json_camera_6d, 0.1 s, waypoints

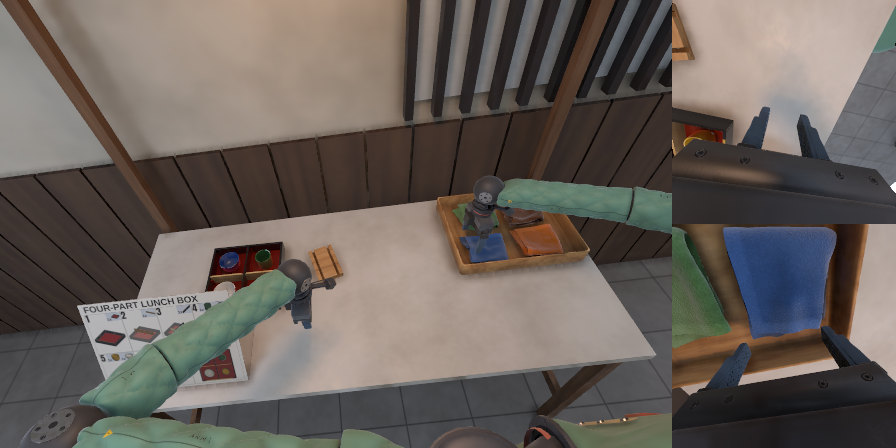R 467 48 1245, 1 72 69, 12 68 -72, 99. L -82 267 1037, 10 66 74, 6 74 -67, 39. Base. Camera 1878, -10 -66 -74
{"right": {"position": [0.467, 0.048, 1.245], "rotation": [0.992, -0.094, 0.082, 0.124, 0.684, -0.718], "gripper": 0.099}, "left": {"position": [-0.082, 0.267, 1.037], "rotation": [0.993, -0.116, -0.034, 0.064, 0.740, -0.669], "gripper": 0.039}, "base": [0.000, 0.000, 0.000]}

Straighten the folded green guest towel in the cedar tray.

{"right": {"position": [0.466, 0.020, 1.234], "rotation": [0.988, 0.033, 0.154, 0.084, 0.716, -0.693], "gripper": 0.099}, "left": {"position": [-0.082, 0.268, 1.038], "rotation": [0.993, -0.117, -0.034, 0.064, 0.740, -0.670], "gripper": 0.039}, "base": [0.000, -0.001, 0.000]}
